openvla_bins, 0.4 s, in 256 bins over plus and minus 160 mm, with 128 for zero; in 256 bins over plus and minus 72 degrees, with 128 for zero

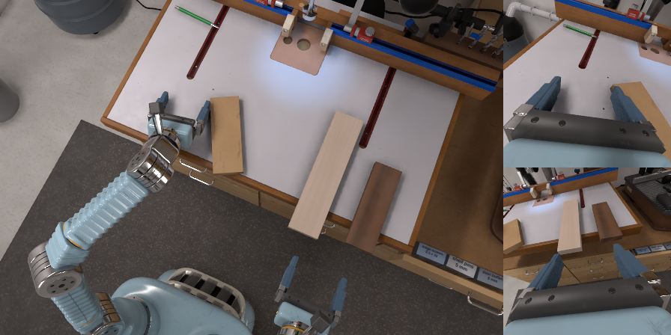R 133 217 845, 37 -67 65, 91 39 -12, 94. L -158 -154 1002, 22 -71 67, 97 22 -8, 94. Camera 1952, -2 -25 -97

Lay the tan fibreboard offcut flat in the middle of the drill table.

128 128 128 128 128 128 255 152 123 125 128 128 128 255
